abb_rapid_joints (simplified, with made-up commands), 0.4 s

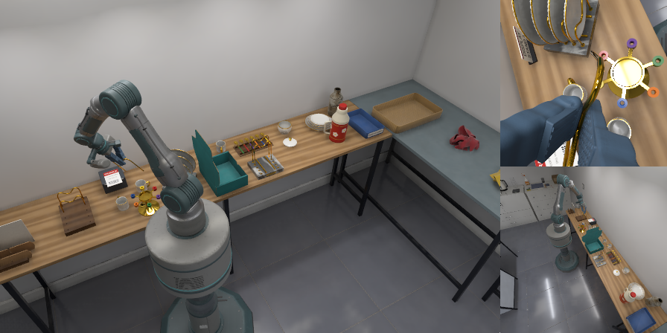R joints -56 24 114 -32 54 4, 372 317 1098, 28 -34 -90, -91 22 -37, 4. Torso joints 295. Base. Camera -983 -197 2283, 73 -4 -68, -7 -100 -1
MoveAbsJ [-55.8,24.0,114.1,-31.6,53.8,3.8], v10, fine, tool0;
g_MoveTo 3.8;
Set_torso [294.6];
Set_base [0.0,0.0,0.0];

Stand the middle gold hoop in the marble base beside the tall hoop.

MoveAbsJ [-49.1,18.1,118.5,-41.8,62.3,18.2], v300, fine, tool0;
g_MoveTo 0.0;
Set_base [0.0,0.1,0.0];
